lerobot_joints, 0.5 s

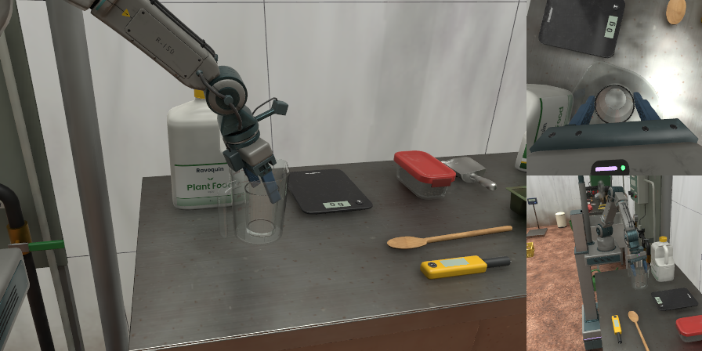R joints 66 31 -13 101 18 27 -18, 213 -576 102, 12 -36 -93, -95 -31 0, 69. Torso joints 558. Camera -561 -402 494, 89 -20 -42, -21 -98 2
{"j1.pos": 66.0, "j2.pos": 31.4, "j3.pos": -12.8, "j4.pos": 101.2, "j5.pos": 18.4, "j6.pos": 27.0, "j7.pos": -18.5, "grip.pos": 63, "t1.pos": 558.4}

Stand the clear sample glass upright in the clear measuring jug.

{"j1.pos": 65.9, "j2.pos": 31.0, "j3.pos": -13.0, "j4.pos": 101.3, "j5.pos": 18.3, "j6.pos": 27.3, "j7.pos": -18.3, "grip.pos": 77, "t1.pos": 558.5}
